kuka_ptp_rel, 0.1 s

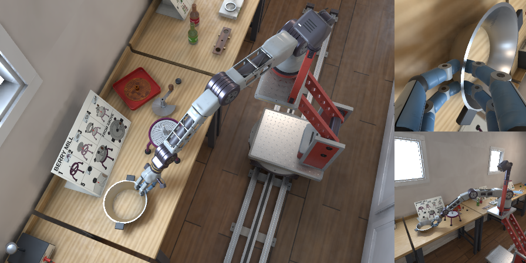R joints -60 82 47 2 9 -2, 606 790 48, 34 59 -73, 37 63 68, 0, tips 19 -6 146, 18 6 146, -18 7 147, -18 -6 145. Torso joints 596. Base. Camera 156 1130 1703, 17 -39 -91, -94 -35 -2

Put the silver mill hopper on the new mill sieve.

PTP_REL {A1 -0.01, A2 -0.52, A3 0.46, A4 -0.12, A5 0.05, A6 0.13}
SET_thumb({thumb_x 0.0, thumb_y 3.4, thumb_z -3.2})
SET_index({index_x 0.0, index_y -4.1, index_z -6.1})
SET_middle({middle_x 0.0, middle_y -4.2, middle_z -6.0})
SET_ring({ring_x 0.0, ring_y 5.2, ring_z -6.1})
